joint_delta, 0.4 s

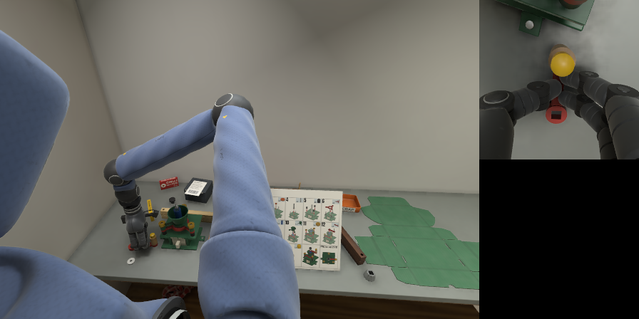R joints 103 -10 -114 102 -62 8 -1, 549 272 29, -1 0 -100, -93 -37 1, 0, tips 0 -8 173, 15 10 176, -15 10 176. Torso joints 685. Base. Camera 10 -239 798, 84 16 -51, 19 -98 -1

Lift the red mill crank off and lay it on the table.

R495499496497503495498500t500509494i500493496m500494496 B500500500
